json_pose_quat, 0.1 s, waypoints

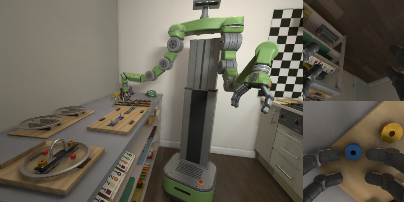R 103 -717 13, -1 0 -100, 26 97 0, 30, tips 18 -23 131, 18 23 131, -18 23 131, -18 -23 131. L 519 330 198, 31 -13 -94, 39 92 0, 96, tips 18 56 147, 18 -56 147, -18 -56 147, -18 56 147. Base. Camera 1255 269 344, -85 -49 -22, -50 86 3
{"right": {"position": [0.103, -0.717, 0.013], "rotation": [0.003, -0.129, -0.992, 0.001], "gripper": 0.030, "thumb": [0.018, -0.023, 0.131], "index": [0.018, 0.023, 0.131], "middle": [-0.018, 0.023, 0.131], "ring": [-0.018, -0.023, 0.131]}, "left": {"position": [0.519, 0.330, 0.198], "rotation": [0.169, 0.197, 0.965, -0.035], "gripper": 0.096, "thumb": [0.018, 0.056, 0.147], "index": [0.018, -0.056, 0.147], "middle": [-0.018, -0.056, 0.147], "ring": [-0.018, 0.056, 0.147]}, "base": [0.000, 0.000, 0.000]}

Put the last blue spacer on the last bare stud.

{"right": {"position": [0.103, -0.717, 0.005], "rotation": [0.001, -0.129, -0.992, -0.002], "gripper": 0.031, "middle": [-0.018, 0.022, 0.131], "ring": [-0.018, -0.022, 0.131]}, "left": {"position": [0.519, 0.331, 0.198], "rotation": [0.170, 0.197, 0.965, -0.035], "gripper": 0.097, "index": [0.018, -0.057, 0.147], "middle": [-0.018, -0.057, 0.147], "ring": [-0.018, 0.057, 0.147]}, "base": [0.000, 0.000, 0.001]}
